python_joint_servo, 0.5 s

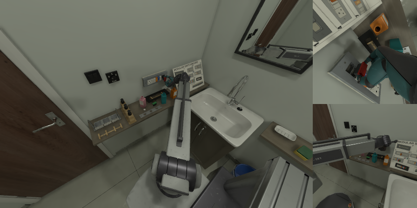R joints 51 93 158 -132 69 -69, 648 -481 208, 99 16 0, 0 0 -100, 19, tips 15 18 122, 15 72 123, 7 32 70, -8 28 66, -17 31 57. Torso joints 649. Base. Camera 17 120 770, 55 -43 -72, -62 -79 0
arm.servo_j([0.895, 1.619, 0.158, -2.299, 1.196, -1.200])
arm.gripper.move(0.019)
arm.move_thumb(0.015, 0.018, 0.122)
arm.move_index(0.015, 0.072, 0.123)
arm.move_middle(0.007, 0.032, 0.070)
arm.move_ring(-0.008, 0.028, 0.066)
arm.move_little(-0.017, 0.031, 0.057)
torso.move(0.649)
base.move(0.000, 0.000, 0.000)

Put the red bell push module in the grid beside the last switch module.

arm.servo_j([0.891, 1.619, 0.158, -2.301, 1.192, -1.195])
arm.gripper.move(0.004)
arm.move_thumb(0.017, 0.038, 0.117)
arm.move_index(0.018, 0.052, 0.119)
arm.move_ring(-0.008, 0.028, 0.065)
arm.move_little(-0.016, 0.031, 0.057)
